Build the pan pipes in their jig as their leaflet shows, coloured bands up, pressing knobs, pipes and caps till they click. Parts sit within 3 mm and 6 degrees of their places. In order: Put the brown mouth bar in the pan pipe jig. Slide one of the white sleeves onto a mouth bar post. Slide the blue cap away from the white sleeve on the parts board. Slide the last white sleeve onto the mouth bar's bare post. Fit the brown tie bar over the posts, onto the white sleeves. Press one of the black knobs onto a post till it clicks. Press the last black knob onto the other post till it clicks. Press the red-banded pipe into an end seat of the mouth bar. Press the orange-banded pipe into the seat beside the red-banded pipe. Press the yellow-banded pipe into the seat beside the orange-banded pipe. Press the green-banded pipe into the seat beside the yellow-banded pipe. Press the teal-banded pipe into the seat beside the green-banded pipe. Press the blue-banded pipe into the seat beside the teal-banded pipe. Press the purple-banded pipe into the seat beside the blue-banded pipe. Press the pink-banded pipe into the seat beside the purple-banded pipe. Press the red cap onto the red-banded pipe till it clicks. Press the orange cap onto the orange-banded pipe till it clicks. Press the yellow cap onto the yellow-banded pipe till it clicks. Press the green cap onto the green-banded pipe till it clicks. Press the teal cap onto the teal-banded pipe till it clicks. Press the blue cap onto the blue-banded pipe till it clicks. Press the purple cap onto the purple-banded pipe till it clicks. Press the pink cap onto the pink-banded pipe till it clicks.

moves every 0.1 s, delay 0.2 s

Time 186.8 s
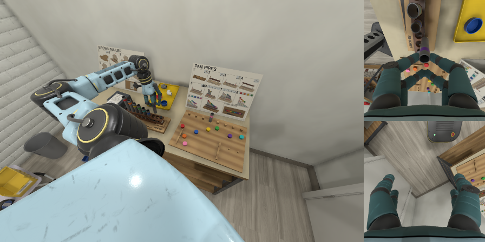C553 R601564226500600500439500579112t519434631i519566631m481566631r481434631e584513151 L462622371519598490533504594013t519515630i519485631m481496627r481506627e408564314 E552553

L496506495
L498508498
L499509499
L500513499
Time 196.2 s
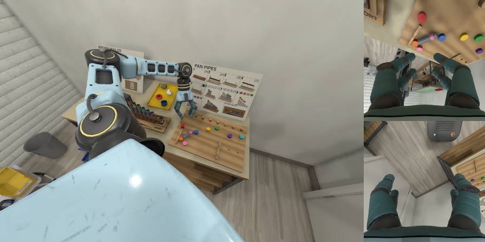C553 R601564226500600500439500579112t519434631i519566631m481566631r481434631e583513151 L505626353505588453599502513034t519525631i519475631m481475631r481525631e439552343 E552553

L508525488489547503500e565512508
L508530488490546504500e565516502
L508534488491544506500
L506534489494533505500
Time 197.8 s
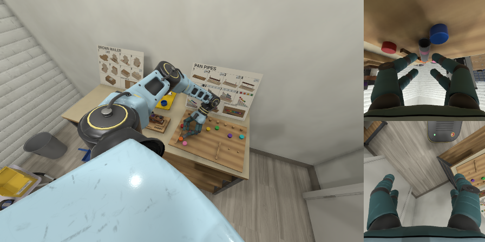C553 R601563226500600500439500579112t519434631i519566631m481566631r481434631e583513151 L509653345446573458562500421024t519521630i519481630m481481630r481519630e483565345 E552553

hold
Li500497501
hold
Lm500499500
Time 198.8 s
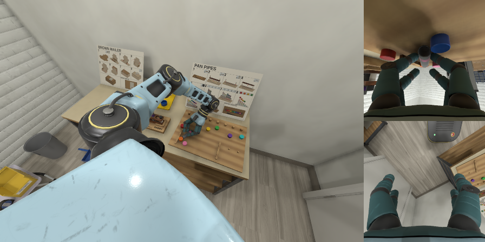C553 R601563226500600500439500579112t519434631i519566631m481566631r481434631e583513151 L509656345446573458561500421019t519518631i519482631m481483631r481518631e484567344 E552553

Lt500501500i500499500r500496500
Lt500496499i500506498m500504499r500496499
Lt500489496i500517493m500513494r500488495
Lt500482493i500525489m500521489r500480490
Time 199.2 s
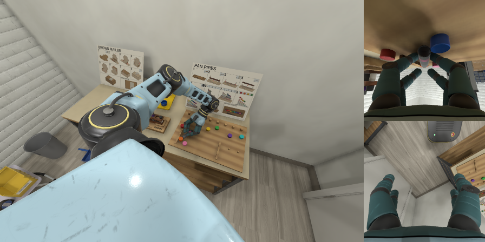C553 R601563226500600500439500579112t519434631i519566631m481566631r481434631e583513151 L509656345446573458561500421019t519517631i519482632m481487631r481514631e484567344 E552553

Lt500482492i500526487m500520489r500480489
Lt500482492i500526487r500485492
hold
Li500527487
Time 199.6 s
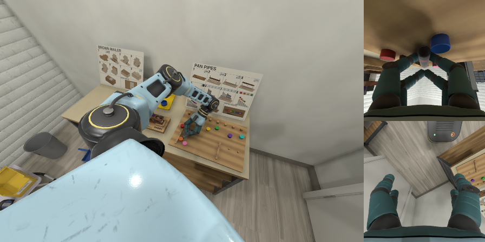C553 R601563226500600500439500579112t519434631i519566631m481566631r481434631e583513151 L509656345446573458561500421014t519514631i519484631m481495627r481506627e484567344 E552553

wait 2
L500498500
L500495500
L500488499
L499481499
L499481499504502495500
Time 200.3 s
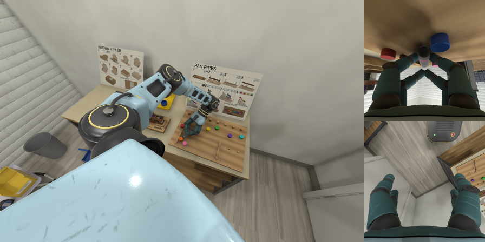C553 R601563226500600500439500579112t519434631i519566631m481566631r481434631e583513151 L509654345446573458561500421014t519514631i519484631m481495627r481506627e483566344 E552553

L498485499507504490500
L497490499511506485500
L497493498513508481500
L497495497514509479500
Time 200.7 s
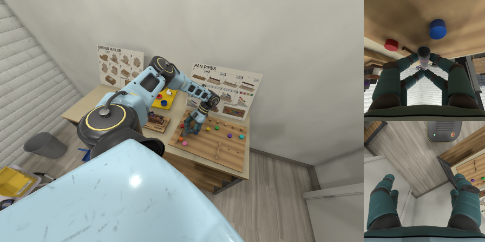C553 R601563226500600500439500579112t519434631i519566631m481566631r481434631e583513151 L509649346452581466558500419014t519514631i519484631m481495627r481506627e475559347 E552553

L497496498514509477500
L497496498514508476500
L496496498513508476500
L496497498513509476500
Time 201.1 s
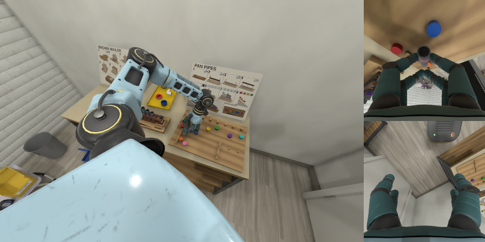C553 R601563226500600500439500579112t519434631i519566631m481566631r481434631e583513151 L508648346471594484550501413014t519514631i519484631m481495627r481506627e463555348 E552553

L496498499512509475500
L496499499511509474500
L495499499511509474500
L495500499510509474500
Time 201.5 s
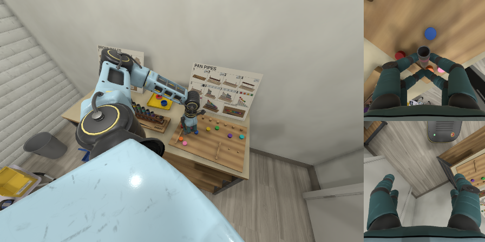C553 R601563226500600500439500579112t519434631i519566631m481566631r481434631e583513151 L508648346504600503539501408014t519514631i519484631m481495627r481506627e439555343 E552553

L495501500510509474500
L495502500509509474500
L495503500508509473500
L495503500507509473500
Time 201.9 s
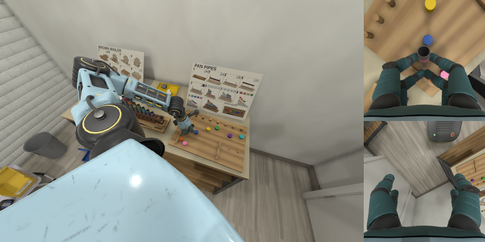C553 R601563226500600500439500579112t519434631i519566631m481566631r481434631e584513151 L508648346532594512531501405014t519514631i519484631m481495627r481506627e427556336 E552553

L494504501506508474500
L495505500505507477500
L495507500504506481500
L497505499502504488500
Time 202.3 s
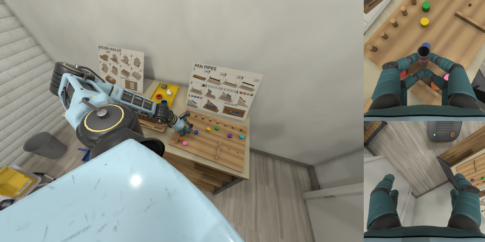C553 R601563226500600500439500579112t519434631i519566631m481566631r481434631e584513151 L507648347564576514520501402014t519514631i519484631m481495627r481506627e416556326 E552553

hold
hold
hold
L499500500501500500500
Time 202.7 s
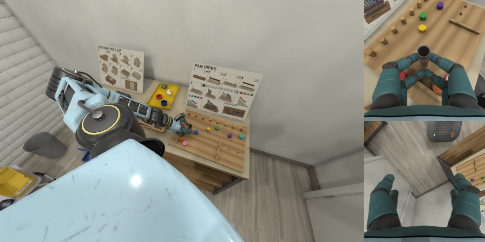C553 R601563226500600500439500579112t519434631i519566631m481566631r481434631e584513151 L507649346572569513516501401014t519514631i519484631m481495627r481506627e415558325 E552553

hold
hold
hold
L498501501500503500500
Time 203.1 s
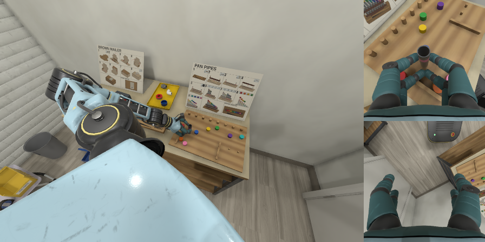C553 R601563226500600500439500579112t519434631i519566631m481566631r481434631e584513151 L507650347572568513516502401014t519514631i519484631m481495627r481506627e415558324 E552553

L498502502500507500500
L499503502500509500500
Re500499500 L501504500500509500500e519487519
L501504499500507500500
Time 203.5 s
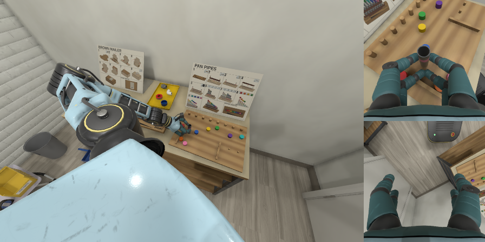C553 R601563226500600500439500579112t519434631i519566631m481566631r481434631e584513152 L506650348572569509510502401014t519514631i519484631m481495627r481506627e418555328 E552553

L501504498
L500503498
hold
L499501499
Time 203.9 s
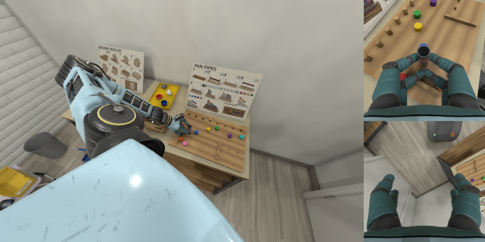C553 R601564226500600500439500579112t519434631i519566631m481566631r481434631e583513151 L507652347573568504504502400014t519514631i519484631m481495627r481506627e422554332 E552553

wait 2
Lt500488495i500521491m500511494r500489494
Lt500496498i500507497m500504498r500496498
Lt500501500i500499500m500499500r500501500
Lt500503500i500497500m500497500r500503500
Lt500505500i500495500m500495500r500505500
L500500499t500510500i500490500m500486502r500512502
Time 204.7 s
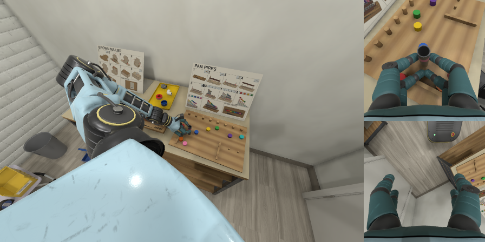C553 R601564226500600500439500579112t519434631i519566631m481566631r481434631e584513151 L506652347573568504504502400016t519515630i519483631m481494627r481507628e422554332 E552553

Lt500508500i500493500m500485503r500513503
Li500496500m500487503r500512503
Lt500501500m500492502r500508502
Lm500495501
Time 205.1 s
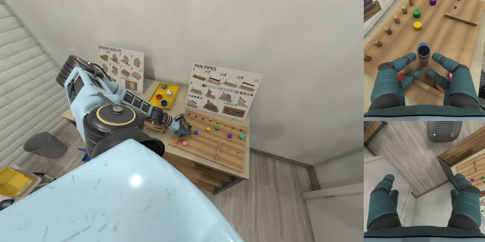C553 R601564226500600500439500579112t519434631i519566631m481566631r481434631e584513151 L507653347573569504504502400034t519525631i519475631m481482629r481518630e422554332 E552553

hold
Lr500502500
hold
hold
hold
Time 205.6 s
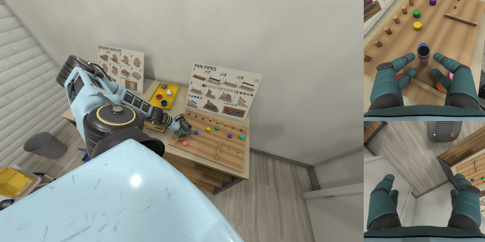C553 R601564226500600500439500579112t519434631i519566631m481566631r481434631e584513151 L507653347573569504504502400035t519525631i519474631m481475631r481525631e422554332 E552553

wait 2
L500497499
L499494499
L499488499500499503500
L498483499500497506500
L498481499499496509500
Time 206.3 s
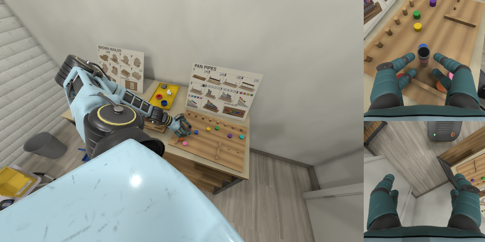C553 R601564226500600500439500579112t519434631i519566631m481566631r481434631e584513151 L506651347572569504504502400035t519525631i519474631m481475631r481525631e421552331 E552553

L499482499499496511500
L500484498499497512500
L502484498499496514500e522467511
L502483497497493520500e527467511
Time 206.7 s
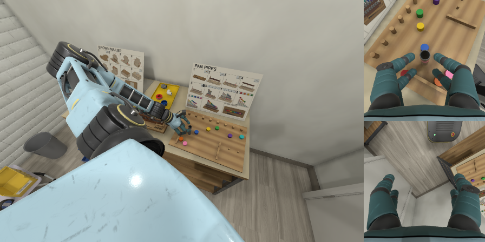C553 R601564226500600500439500579112t519434631i519566631m481566631r481434631e584513151 L506645347564577507509501400035t519525631i519474631m481475631r481525631e423545332 E552553

L502482495496489525500e527471510
L503485492493486528500
L504488492492484528500
L504491493490482527500e510528513
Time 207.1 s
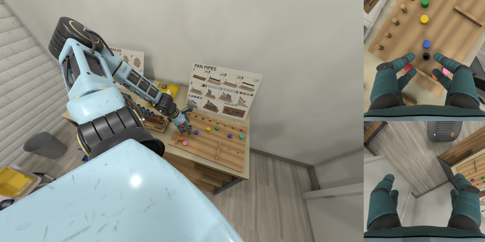C553 R601564226500600500439500579112t519434631i519566631m481566631r481434631e583513151 L506640347542590510519502402035t519525631i519474631m481475631r481525631e431534336 E552553

L502492496490479525500e518525515
L502493498488472522500e535502516
L505494497487465520500e548487516
L508495495487459516500e545485512
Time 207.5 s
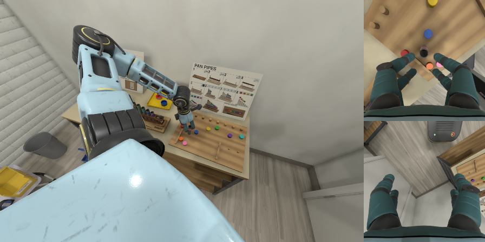C553 R601563226500600500439500579112t519434631i519566631m481566631r481434631e583513151 L506637345505600503546500411035t519525631i519474631m481475631r481525631e440538341 E552553

L509496494488455512500
L508497495490451507500
L507498496492448503500
L506499498495447501500
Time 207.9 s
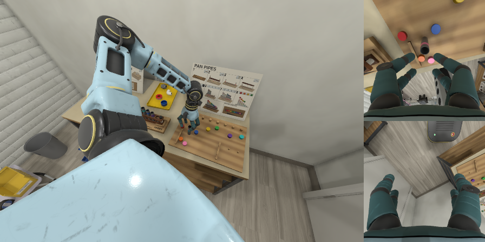C553 R601564226500600500439500579112t519434631i519566631m481566631r481434631e583513151 L507636344491599488581500441035t519525631i519474631m481475631r481525631e451535345 E552553

L506499499498446500500
L506499500499447500500
L506499500500450500500
L505499500500458500500
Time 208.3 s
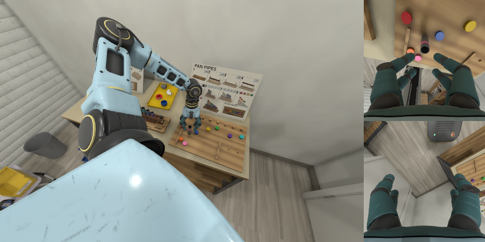C553 R601564226500600500439500579112t519434631i519566631m481566631r481434631e583513151 L511636343502598479599500510035t519525631i519474631m481475631r481525631e449536344 E552553

L504500500500468500500e493501498
L502500500500482500500
L500500500500492500500
hold
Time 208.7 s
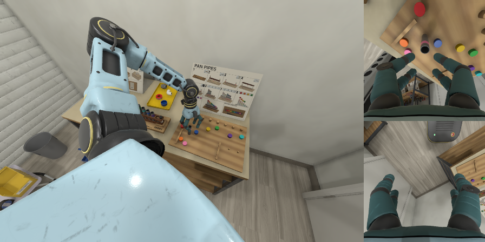C553 R601563226500600500439500579112t519434631i519566631m481566631r481434631e583513151 L513636343510598482587500549035t519525631i519474631m481475631r481525631e447535344 E552553

hold
hold
L500509499t500499500i500503499m500502499r500497499
L500518499t500494498i500512497m500511497r500489497
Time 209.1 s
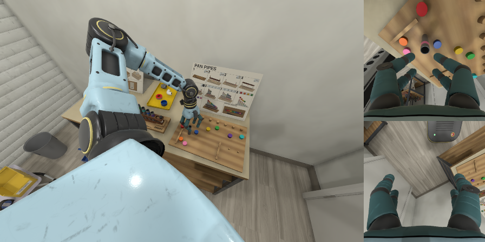C553 R601563226500600500439500579112t519434631i519566631m481566631r481434631e583513151 L513636343511598482585500552035t519525631i519474631m481475631r481525631e446536343 E552553

L500520500t500498500i500504499m500503499r500496499
L500515500t500492498i500512497m500512497r500488497
Lt500499501i500502501m500501501r500499501
L499503499t500493498i500511497m500510497r500490497
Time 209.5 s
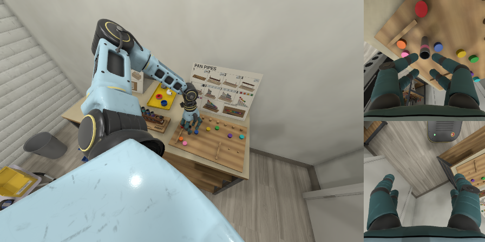C553 R601563226500600500439500579112t519434631i519566631m481566631r481434631e583513151 L513642344511598482585500552023t519521630i519482629m481482629r481518629e450537345 E552553

Lt500503501i500494502m500494502r500506502
Lt500503502i500492502
Lt500504502i500490502m500492503r500508503
Lt500502501i500495501
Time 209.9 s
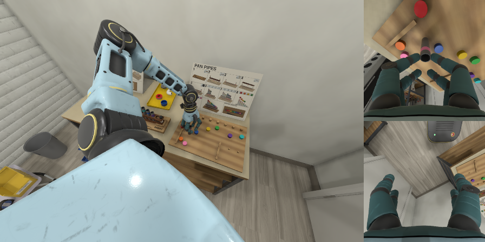C553 R601563226500600500439500579112t519434631i519566631m481566631r481434631e583513151 L513643344511598482585500552020t519519630i519484630m481485629r481515629e451537345 E552553

Lt500495500i500504500m500503501r500497501
L500500500i500510500r500495500
Lt500494500i500505500m500505500
L501501500t500494500i500505500m500505500r500495500
